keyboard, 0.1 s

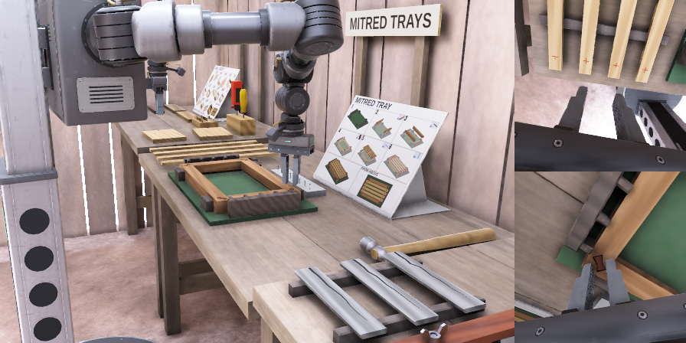R 88 358 1251, 0 100 0, -92 0 40, 17. L -340 246 1734, 0 100 0, 29 0 -96, 35. Base. Camera 434, 0 26 97, 100 0 0

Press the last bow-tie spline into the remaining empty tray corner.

R> x15
